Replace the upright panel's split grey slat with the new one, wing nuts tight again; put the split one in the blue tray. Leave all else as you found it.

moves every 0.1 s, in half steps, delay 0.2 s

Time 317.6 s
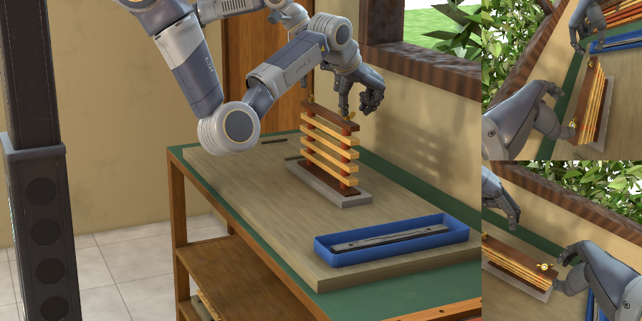C519 R562608641488595529591499540034t514522624i523571625m506572625r490540566l479539560e494596568 L548604688500600500409500540070t515495625i524411625m506411626r490460566l479461559e454571727

R499498497502504501500
hold
R498500499
hold
hold
hold
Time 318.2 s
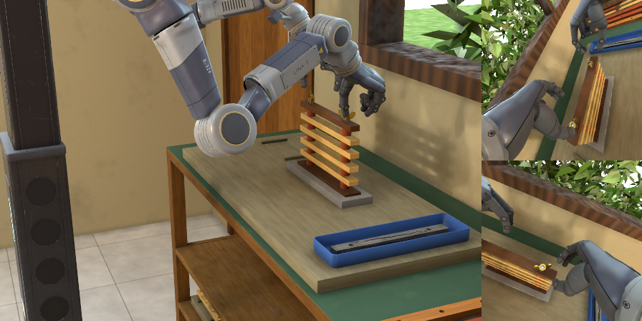C519 R563609640488594532593500536034t514522624i523571625m506572625r490540566l479539560e492597568 L548604688500600500409500540070t515495625i524411625m506411626r490460566l479461559e454571727

R496512505 L496512498500502500500
R494528510 L497524497
R491534511 L498528499
R494532510 L498526499
R494528510 L496524498
R495522507e497500497 L496520498
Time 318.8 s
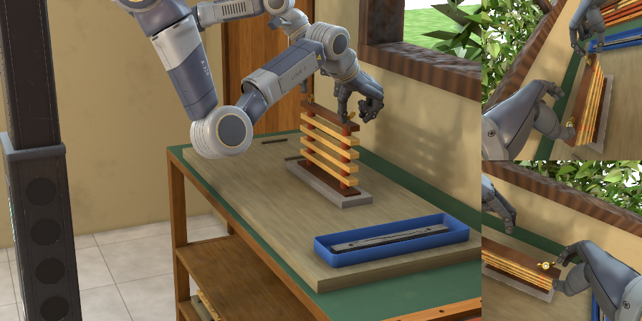C519 R562613642488594532593500536034t514522624i523571625m506572625r490540566l479539560e490598569 L548609688500600500409500541070t515495625i524411625m506411626r490460566l479461559e454573726

R497512503 L498512499
L498504499
hold
Rt501505500i500496500m500496500
Rt501506500i500495500m500495500
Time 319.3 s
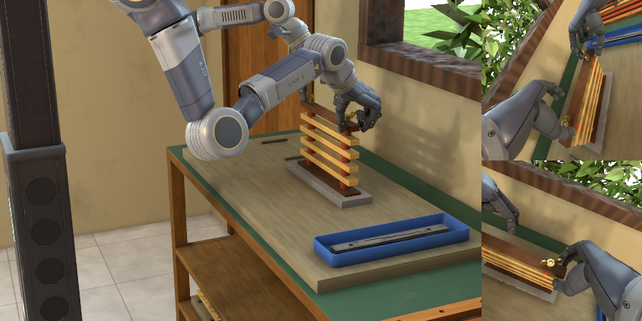C519 R561618644488594532593500536034t514522624i523571625m506572625r490540566l479539560e489599568 L548613688500600500409500541070t515495625i524411625m506411626r490460566l479461559e453575725

hold
Rt500505500i500495500m500495500
Rt500504500i500495500m500495500
Rt500504500i500495500m500495500
Rt500505498i500498499m500498499
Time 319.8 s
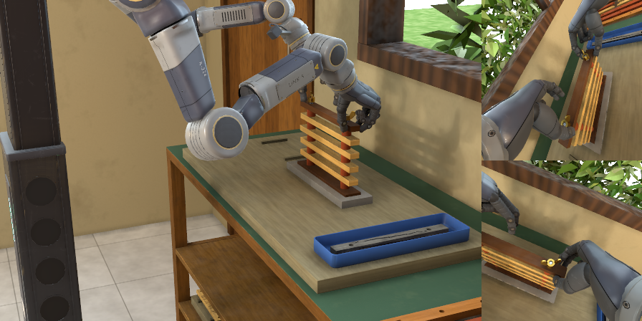C519 R561618644488594532593500536022t515528625i524566625m506566625r490540566l479539560e489599568 L548613688500600500409500541070t515495625i524411625m506411626r490460566l479461559e453575725

Rt501518494i499493497m500493496r500500498l500501498
Rt503529488i498488495m500489494r500500497l501500497
Rt503530488i498485495m500486494
Rr500500497l501500497
Rm499486494r500500497
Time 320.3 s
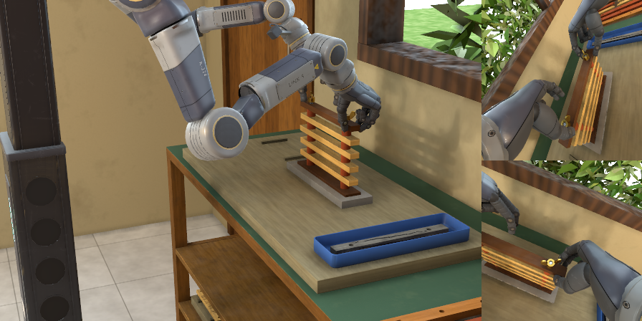C519 R561618644488594532593500536018t515531624i524564625m506564625r490540564l479539558e489599569 L548613688500600500409500541070t515495625i524411625m506411626r490460566l479461559e453575725

Rl500500497
Rr500500497l500500498
hold
Rr500501497l500501498
L501498507
L506498518
Rr499501498l500501499 L511498520
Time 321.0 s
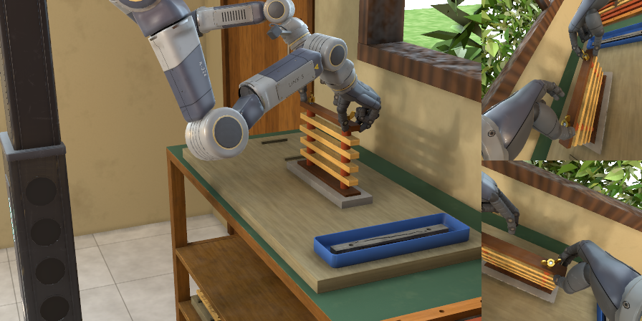C519 R561618644488594532593500536018t515531624i524564625m507564625r491540559l479540553e488599568 L548613688500600500409500541070t515495625i524411625m506411626r490460566l479461559e453575725

L513500516
L517500511
Rr500502499l500501499 L519498506
L520498498
L520498493
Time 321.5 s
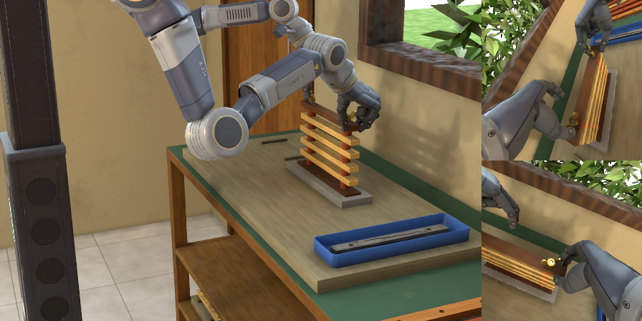C519 R561618644488594532593500536018t515531624i524564625m507564625r490541557l478541552e489599568 L551613692499600500409499541071t516496625i524411625m506411626r490460566l479461559e455573725

L519498486t497496500
L515498480
L508498475t499493500
L503498473t501492500e510494496
L496498472
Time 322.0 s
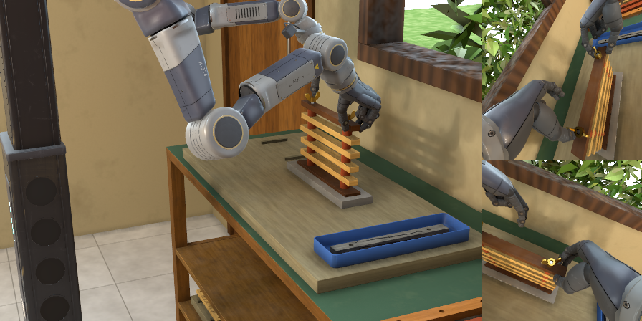C519 R561618644488594532593500536018t516531624i524564625m506564625r490543556l478542551e489599569 L557613690499600500409499541074t513500624i524411625m506411626r490460566l479461559e460571722

L489498474t504494500
L481498477
L477498482t505497501
L474500489t505500501
L472500495t505502501
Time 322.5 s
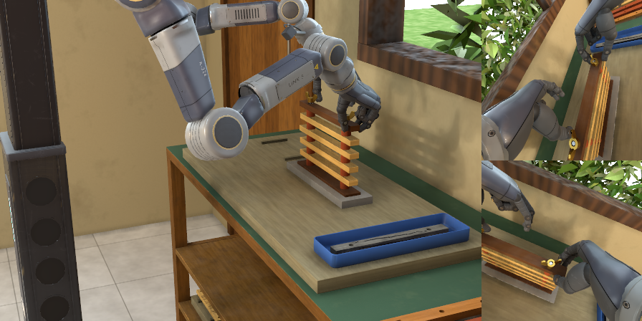C519 R561618644488594532593500536018t515531624i524564625m506564625r490543556l478542551e488599568 L556613685500600500409500541066t512492624i524411625m506411626r490460566l479461559e460572722

L472502504t505504500
L476502512t504506500
L480500518t503507500
L485500520t501508500
L493500523
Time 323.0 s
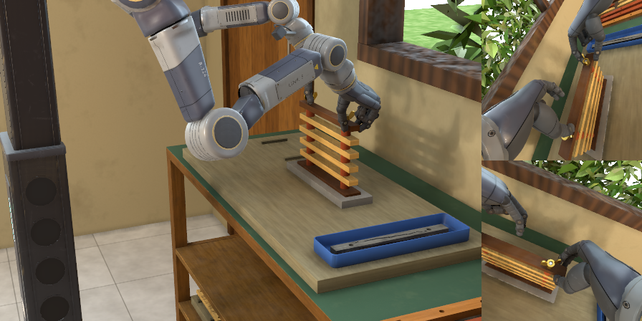C519 R561618644488594532593500536018t515531624i524564625m507564625r490543556l478542551e488599568 L550613684500600500409500541064t517490625i524411625m506411626r490460566l479461559e455574724

L500498526t497506499
Rt504529488i497485495 L507498525t496505499
L511498520t495504499
L516498513t494503499
L520498508t494501500
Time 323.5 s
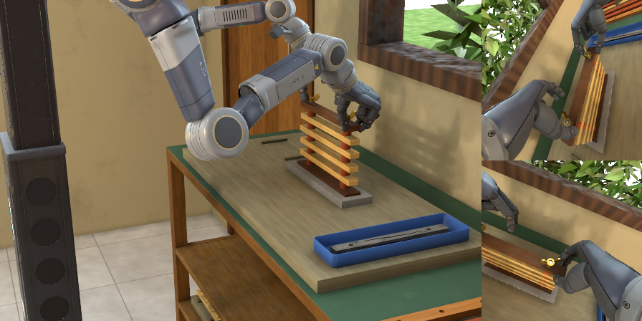C519 R561618644488594532593500536018t515531624i524564625m507564625r490543556l478542551e489599568 L549613690500600500409500541071t520497624i524411625m506411626r490460566l479461559e453574725

L523498501t494499500e520484498
L521498496t494497500
L517498490t494495500
L516498483t496493500
L511498479t498492500
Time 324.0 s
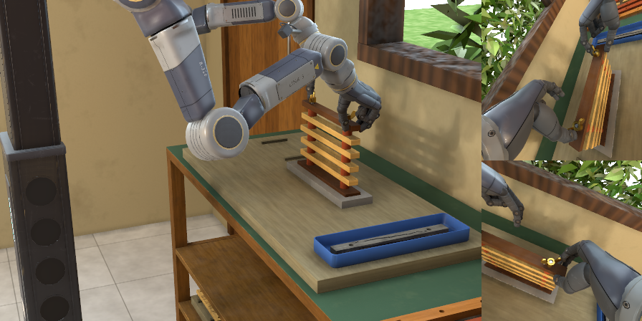C519 R562618644488594532593500536018t516531624i523564625m506564625r490543556l478542551e489599569 L555613692499600500409499541076t515502624i524411625m506411626r490460566l479461559e457571724

L504498474t500492501
L496498472t502493501
L490498472t503494501
L485498474t505495501
L479500478t506496501
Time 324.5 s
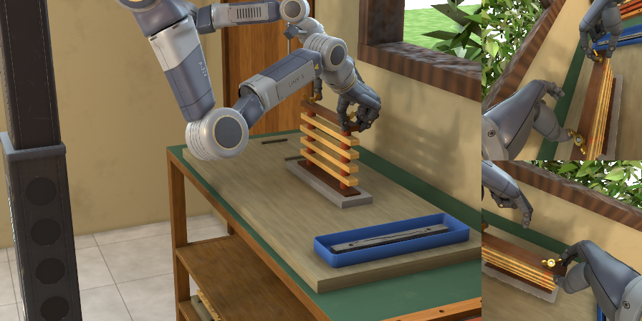C519 R561618644488594532593500536018t516531624i523564625m506564625r490543556l478542551e489599569 L557613687500600500409500541071t510497624i524411625m506411626r490460566l479461559e460571722

L476500486t507498500
L473500493t507500500
L472502499t506502500
L472502506t505505500
L477502514t504506500
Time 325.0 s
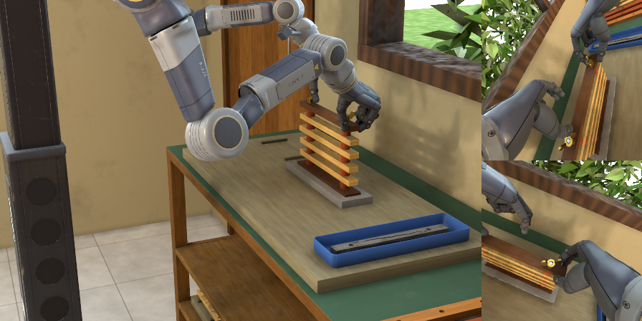C519 R561618644488594532593500536018t515531624i523564625m506564625r490543556l478542551e488599568 L553613684500600500409500541064t513489624i524411625m506411626r490460566l479461559e458573723

L483502519t502508500
L490500524t500508500e489496511
L496500524t498508500
L503498525t496506499
L509498521t495505499
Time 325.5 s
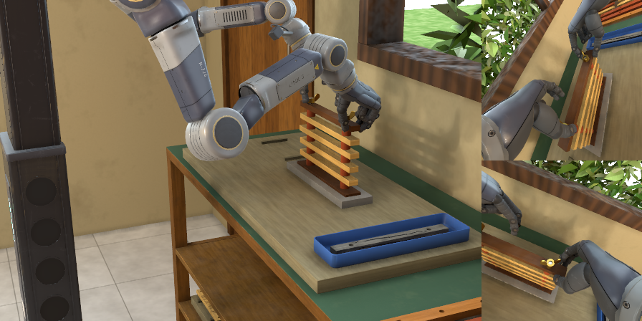C519 R561618644488594532593500536018t516531624i523564625m506564625r490543556l478542551e489599568 L549613687500600500409500541068t520493625i524411625m506411626r490460566l479461559e453574725

L515498517t495503499
L520498510t494502499
Rt503528489 L520498504t494500500
L520498498t493498500
L519498491t494496500
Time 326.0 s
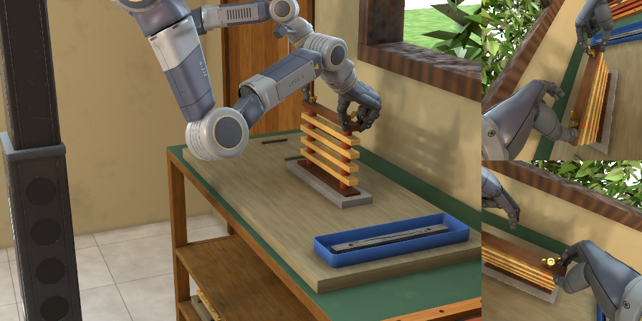C519 R562618644488594532593500536018t516531624i523564625m506564625r490543556l478542551e489599568 L552614692499600500409500541075t519500624i524411625m506411626r490460566l479461559e455573725

L517498485t495494500
L513498479t497493500
L508498475t499493501
L500498474t501493501
L492498473t503493501
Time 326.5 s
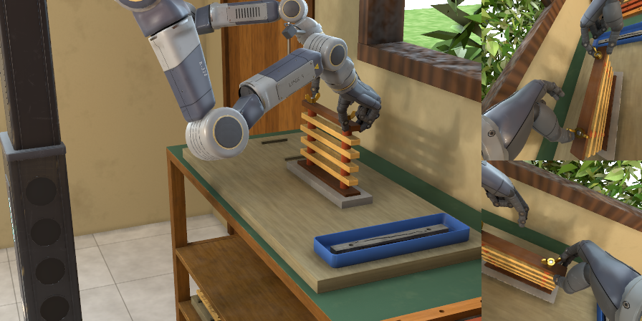C519 R561618644488594532593500536018t516531624i523564625m506564625r490543556l478542551e489599569 L557614690499600500409499541074t511500624i524411625m506411626r490460566l479461559e460571723

L484498476t504494501
L482498480t506495501
L486500486t506497500
Lt507498500
Lt507500500
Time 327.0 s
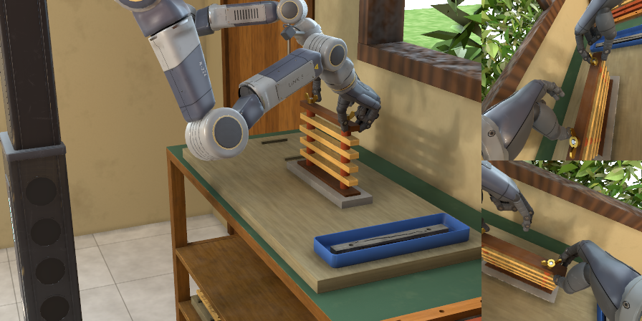C519 R561618644488594532593500536018t515531624i523564625m506564625r490543556l478542551e488599568 L556613685500600500409500541067t510493624i524411625m506411626r490460566l479461559e459572722

Lt506502500
Lt505504500
L487500495t504504500e496498505
L480500492t504505500
L474500496t504505500
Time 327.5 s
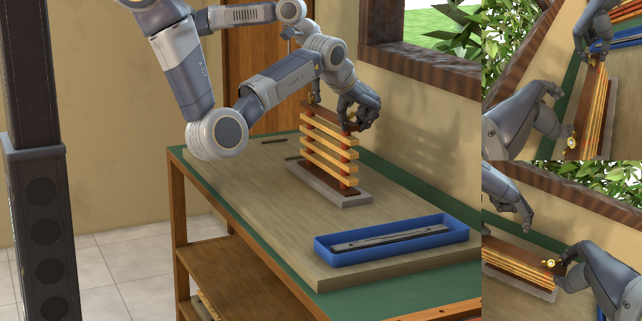C519 R561618644488594532593500536018t515531624i523564625m506564625r490543556l478542551e488599568 L555613684500600500409500541066t515491624i524411625m506411626r490460566l479461559e459572722

L472500499t503506500
L475500509t502506500
L481500516t500506500
L486500522t498505500
L492500525
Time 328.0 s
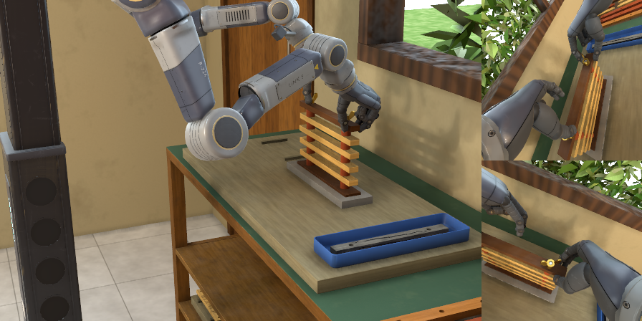C519 R561618644488594532593500536018t515531624i523564625m506564625r490543556l478542551e488599568 L550613684500600500409500541068t519494625i524411625m506411626r490460566l479461559e455574724

L499500523t496503499
L506500522t495503499
L512498518t495502499
L517498516t494501500
L520498508
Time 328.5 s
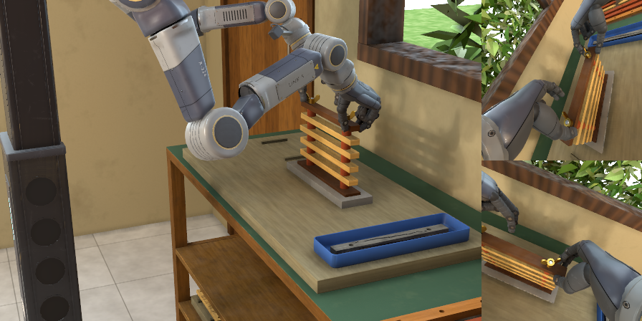C519 R561618644488594532593500536018t515531624i523564625m506564625r490543556l478542551e489599568 L549614690500600500409500541072t519498624i524411625m506411626r490460566l479461559e453574725

L521498502t494498500
L520498493t495496500
L520498489t495495500
L516498483t497493500
L511498479t498492500
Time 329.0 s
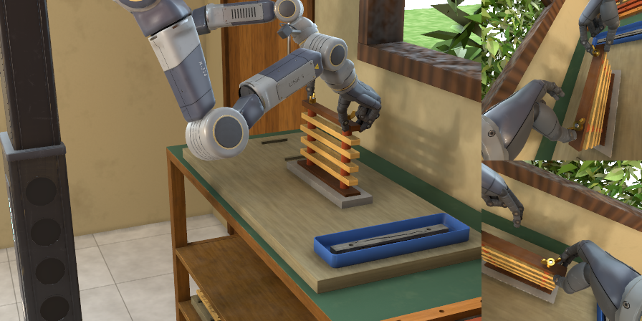C519 R562618644488594532593500536018t515531624i523564625m506564625r490543556l478542551e489599569 L555614692499600500409499541076t515501624i524411625m506411626r490460566l479461559e457572724

L504498476t500492500e510494496
L498498473t502493501e505496498
L489498474t504494501e501502498
L484498476t505495501e496506498
L480500481t506497501e491508501
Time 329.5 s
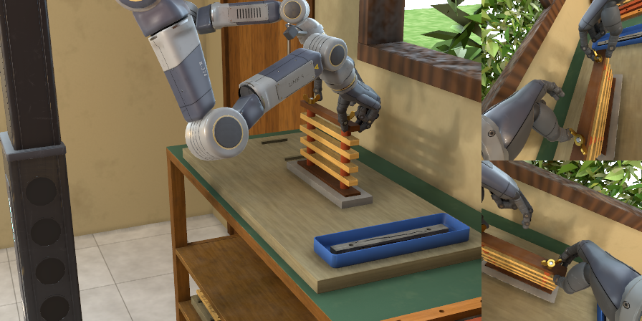C519 R561618644488594532593500536018t515531624i523564625m506564625r490543556l478542551e488599569 L557614687500600500409500541070t510496624i524411625m506411626r490460566l479461559e460570722

L476500486t507498501e486508503
L473500493t507501500
L471500501t506503500
L475500507t505505500
L479500515t504506500
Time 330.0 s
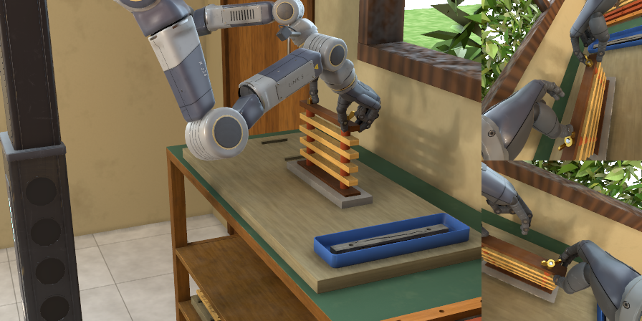C519 R561618644488594532593500536018t515531624i523564625m506564625r490543556l478542551e488599568 L553613683500600500409500541064t514489625i524411625m506411626r490460566l479461559e458572723

L485502520t502507500
R498498499 L490502524t500508499
L496500524t498508499
L503498525t496507499
L509498521t495505499
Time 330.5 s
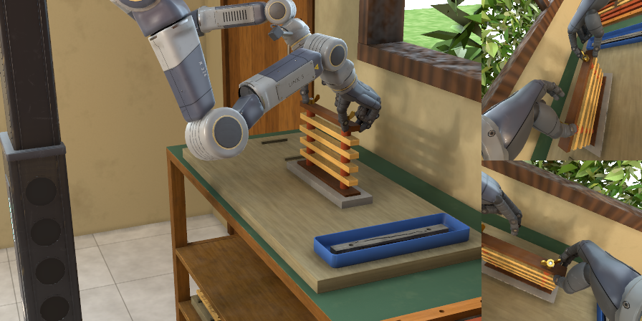C519 R561618644488594532593500536018t515531624i523564625m506564625r490543556l478542551e488599568 L549614687500600500409500541067t520493625i524411625m506411626r490460566l479461559e453574725

L513498516t494504499
L513498510t493503500
L514496508t492501500
L515496506t491499500
L516496502t491497500
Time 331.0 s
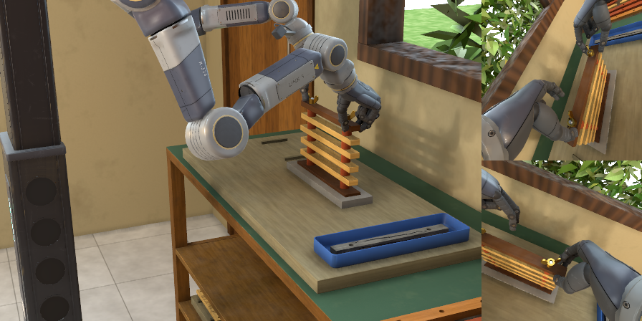C519 R562618644488594532593500536018t515531624i523564625m506564625r490543556l478542551e489599568 L551614691499600500409499541074t520500624i524411625m506411626r490460566l479461559e454573725

L513496501t491495500
Lt492493500
Lt492491500
Lt492490500
Lt492489500
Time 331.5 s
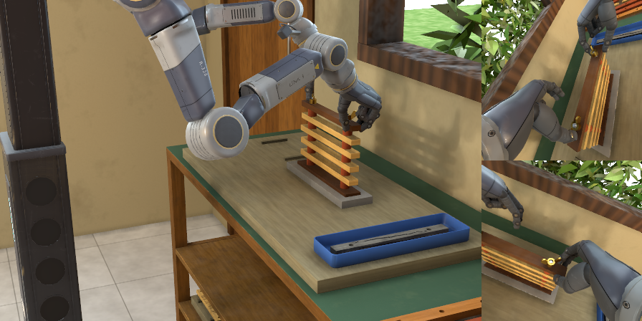C519 R562618644488594532593500536018t515532624i523565625m506565625r490543556l478542551e489599569 L554614691499600500409499541077t516503624i524411625m506411626r490460566l479461559e457572724

Lt493489500
Rt502526490i499483494 Lt493488500
hold
L497496503t494488500
Rt502521492i498487495m499488495 L491496507t494488500
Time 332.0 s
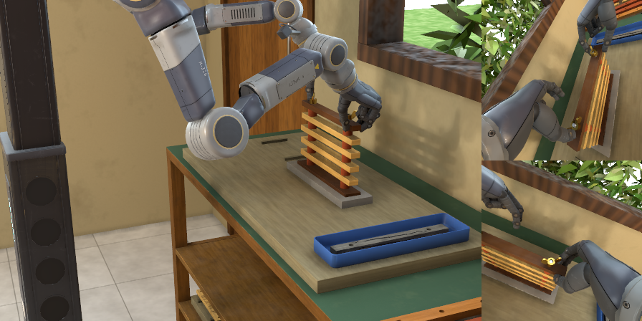C519 R562618644488594532593499536018t516532624i523565626m506565625r490543556l478542551e489599569 L553614692499600500409499541074t515500624i524411625m506411626r490460566l479461559e457572724

Rt500508498i499495499m499495499 L487496505t495488500
Rt500499500i499501500m500501500 L485494500
Rt500498500i500502500m500502500 L491482496t498493500e497492507
R496496498t500497500i500503500m500503500 L497470497t499496500e504484510
R499482493t500497500i500504500m500504500 L498464499t501499500
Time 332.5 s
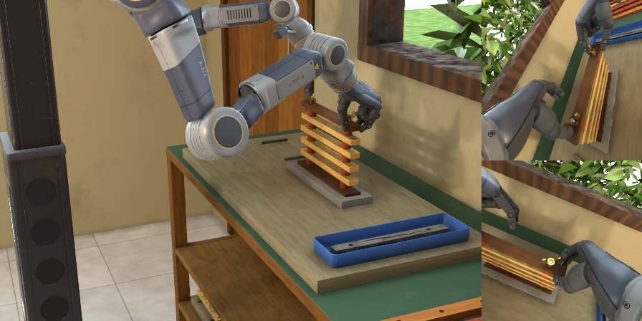C519 R562618644488594532593500536020t516530624i524566626m506566626r490543556l478542551e489599569 L551614692499600500409500541065t511491624i524411625m506411626r490460566l479461559e454573725

R504464486t500492500i499507500m500507500r500498503l500499501 L499466497t502500500
R504456484i499504500m500505500r500498507l501498505 L499478497t503503500
R504458486m500502500r500500505l500498504 Lt504506500
R502474490r500500503l501498504 Lt503506500
R500490496r500500502l500499504
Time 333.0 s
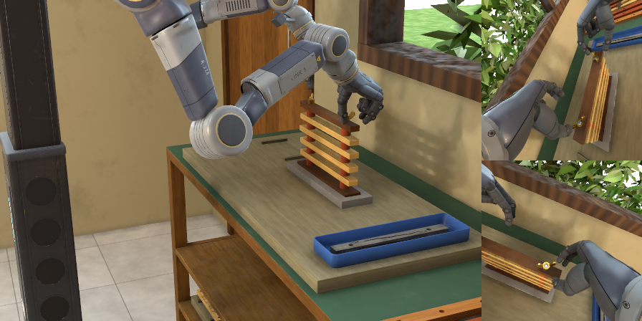C519 R562612642488594532593500536035t515523624i524573626m506573626r490541559l478541552e491598568 L551606692500600500409500541064t512490624i524411625m506411626r490460566l479461559e455570727

hold
Rr500500502
R496496498r500500502l501500502 L498496499
R498478499r500500502 L498478499
R497460501t499496501i500503500m500503500 L496460500t500496500i500503500m500503500
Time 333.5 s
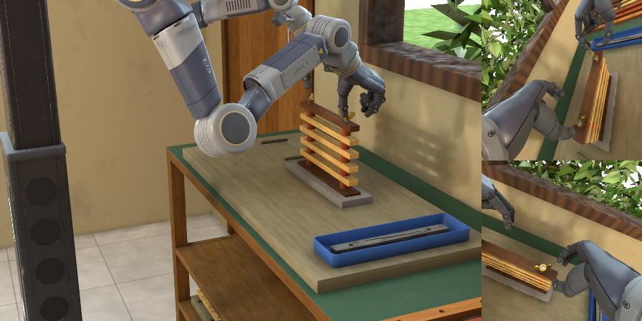C519 R563609641488594532593500536036t516521624i524573626m506573626r490541564l478539558e492597568 L551606692500600500409500541070t515495624i524411625m506411626r490460566l479461559e455570727

R497460507497490497500t499488501i500511500m500512500r500499501 L491464505494490500500t500488500i500512500m500512500
R496474516492478492500t500484500i500516500m500516500r500499501 L486480512489478500500t500488500
R495488522490470492500 L483498515487470501500t500489500i500512500m500512500
R495498524489468491500 L481508514485468500500t500491500i500505500
R495502524489468489500 L481514514485468500500t500498500i500505500m500506500e468524500
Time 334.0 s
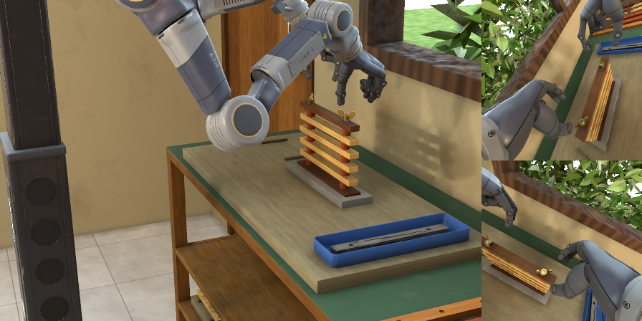C519 R562602643488595527589498546061t515509625i524585626m506585626r490540566l479539560e498594568 L549600693500600495405502531049t515485624i524421626m506421626r490460566l479461559e454569728

R493504523489466489500 L480514516485466500500t500498500i500504500e468522500
R493504523489466489500 L480514516485466500500i500502500m500502500
R493504523489468489500 L481514514485468500500t501490498i499505499m500505498r500500499l500499499
R495504524489468489500 L481514514487468501500t500498500i500502500m500501500r500500501l500499500
R495504524489466489500e528478505 L479516515487468501500i499500500m500499500
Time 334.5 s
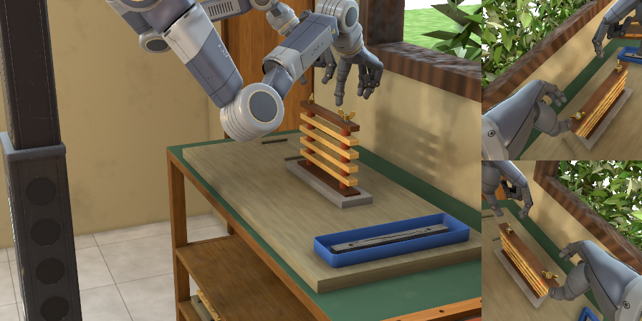C519 R561603649491599513570497571069t515505624i524589626m506589626r490540566l479539560e504589569 L545604697504598480400504499036t515480624i524428626m506428626r490460566l479461559e445576728

R493504523491468490500e526478506 L479514515485468500500i500498501r500500501l500500501
R493504521491470490500 L481512514487470501500i500499500m500499500
R494502515492478492500 L487510510491478501500
R497500507495486496500 L491506505494486500500
R497500503499492497500 L495502502497492501500
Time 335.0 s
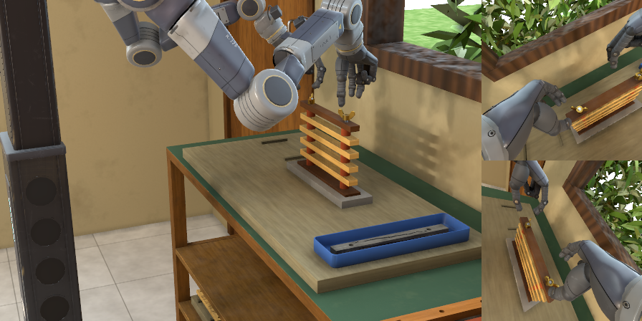C519 R560604655498600502546499589069t515505624i524589626m506589626r490540566l479539560e511584571 L540608701510595470405501470034t515478624i523429626m506429625r490460566l479461560e436584724

R497500501 L496500500497496501500
R497500501500498500500
hold
hold
hold
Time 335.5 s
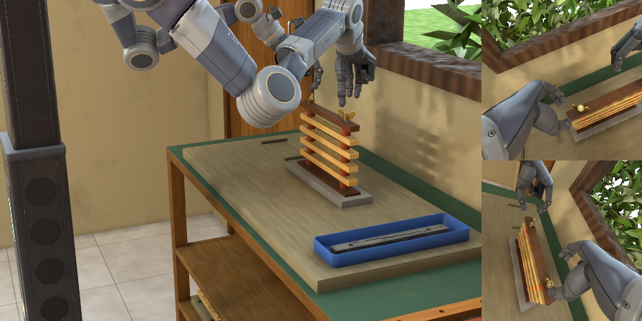C519 R560605656500600500541500591069t515505624i524589626m506589626r490540566l479539560e512583572 L539608702512594467406500465034t515478624i524429625m506429625r490460566l479461560e435586722

hold
R499510497 L499514493
R497522497499500497500 L501528487
R497528497 L502534486502498501500
R498526499 L501534487e499508491
R498524499 L502528490e498506495
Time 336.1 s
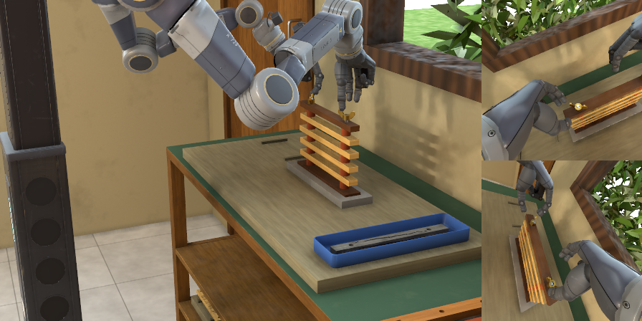C519 R560608656500600500541500591069t515505624i524589626m506589626r490540566l479539560e511584572 L540612700512594468406500465034t515478624i524429625m506429625r490460566l479461560e434588721

R498520499 L501520492e500504496
R498512499 L500510496
hold
L496500498
Lt500495500i500504500m500504500
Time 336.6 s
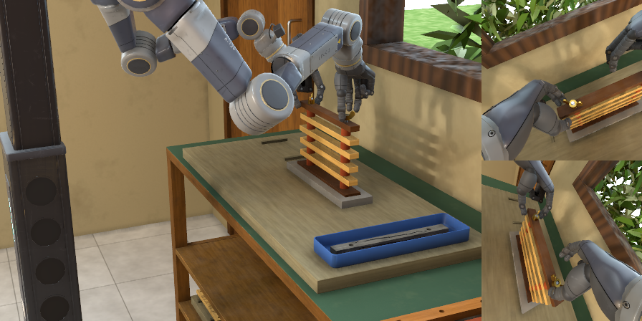C519 R560613656500600500541500591069t515505624i524589626m506589626r490540566l479539560e509586571 L540618698512594468407500464034t515478624i524429625m506429625r490460566l479461560e434589719

Li500505500m500505500
Lt500495500i500505500m500505500
Lt500495500i500505500m500505500
Lt500496500i500505500m500505500
Lt500501500i500505500m500505500
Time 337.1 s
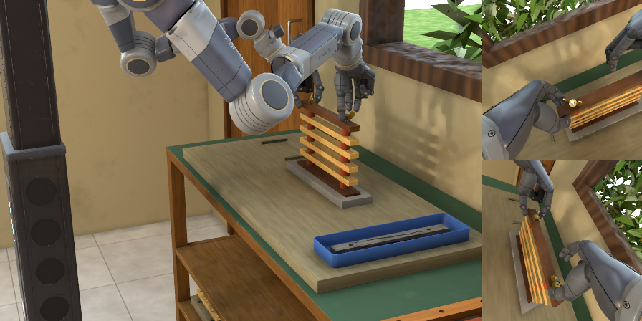C519 R560613656501600500541500591069t515505624i524589626m506589626r490540566l479539560e509586571 L540619698512594468407500464024t515473624i524434625m506434625r490460566l479461560e434589719

Lt501494498i500503499m500503499
Lt502482494i499507497m499507496r500500497l500500498
Lt503470488i498511495m499511494l501500497
Lt503469488i498514495m499513494r500500497
Lr500500497l501499497
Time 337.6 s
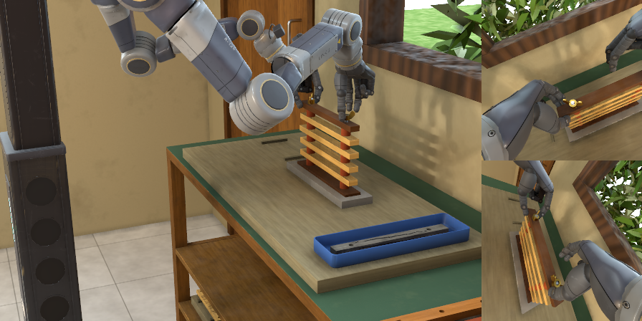C519 R560613656501600500541500591069t515505624i524589626m506589626r490540566l479539560e509586571 L540619698512594468407500464019t515471624i524437625m506437625r490460565l478461559e434589719

Lm500514494r500500497
Lr500500497l500500498
Li497515495r500500497l500500498
hold
Lr500499497l500499498
R492500508
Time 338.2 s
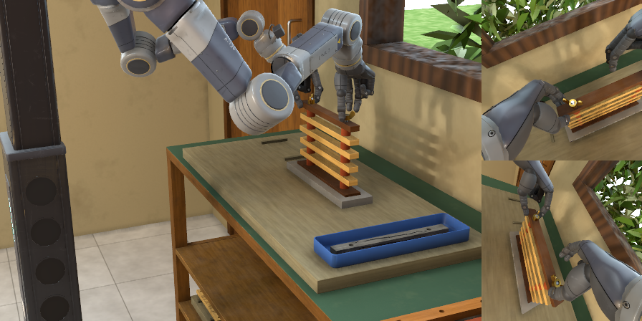C519 R560613656501600500541500591069t515505624i524589626m506589626r490540566l479539560e509586571 L540619698512594468407500464018t515470624i524437625m507437625r490460560l479460554e434589719

R489500517
R491500522 Lr499499498l500499498
R495498522
R501498520
R508498518
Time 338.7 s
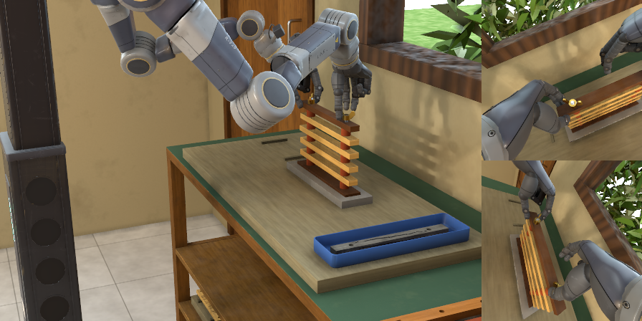C519 R559613660501600500541500591069t515505624i524589626m506589626r490540566l479539560e509586573 L540619698512594468407500464018t515470624i523437625m507437625r490458557l478459552e434589719

R513496516
R516496513
R521498507t500505501
R522498498t499506501
R521498491500500500500t496507501
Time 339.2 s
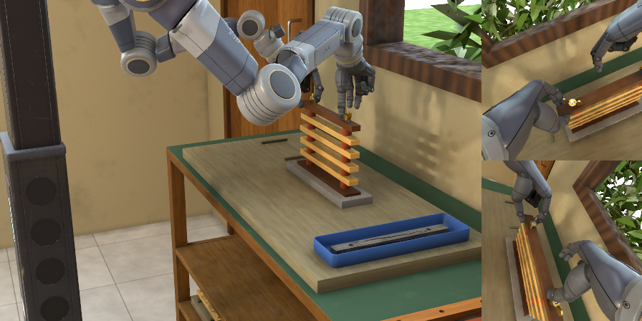C519 R562613664500600500541500591074t517500624i524589626m506589626r490540566l479539560e512583577 L540619699512594468407500464018t515469624i523436625m507436625r490458556l478458551e434589719

R521498485t493507500 L497498497
R520500478t490506500
R513500473
R504500469t492500500
R497500471t494497499
